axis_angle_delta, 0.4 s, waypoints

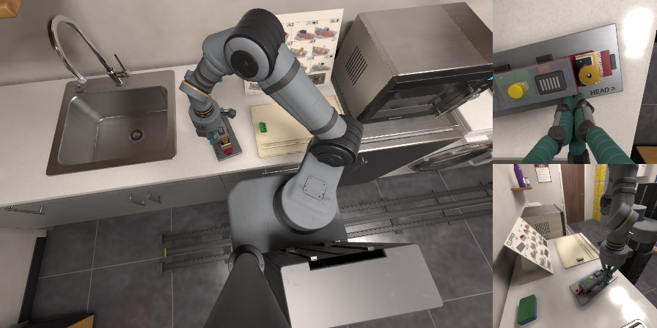R 399 237 52, 0 0 -100, -73 -69 0, 2. Base. Camera -5 161 766, 36 -5 -93, -15 -99 0

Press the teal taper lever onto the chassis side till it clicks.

position: 0.0 0.0 -0.4; gripper: 0.0
